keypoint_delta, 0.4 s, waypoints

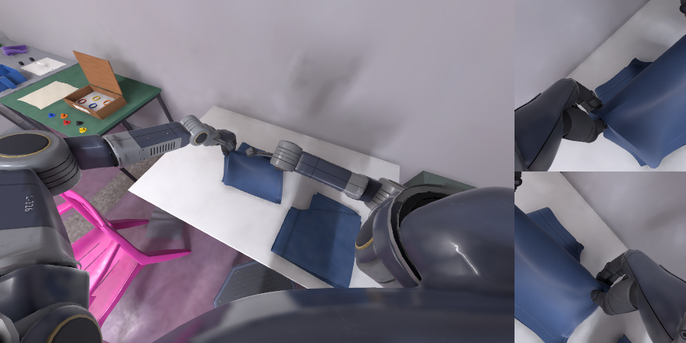R 83 553 394, 0 100 0, 20 0 98, 3, tips 17 41 123, 21 60 126, 4 59 125, -13 53 121, -28 55 109. L -116 554 468, -1 100 0, -48 0 -88, 1, tips 17 -44 122, 20 -61 126, 4 -60 125, -13 -55 122, -28 -56 109. Base. Head -15 56. Camera 1480, 0 83 56, 100 0 0

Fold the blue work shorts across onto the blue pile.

R500488499501500506499500498t502526487i499481493m500492496r500500501l500500500 L499488499504500506500500498t502477488i500518493m501507497r500500500l500499500 B500500500
